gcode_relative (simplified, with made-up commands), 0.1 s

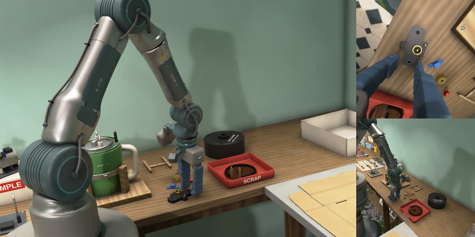R 446 -217 21, 8 10 -99, 68 72 13, 39. Camera -866 -457 681, 93 17 -31, 15 -98 -10

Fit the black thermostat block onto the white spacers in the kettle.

G91 G1 X-1.6 Y-0.5 Z-2.4
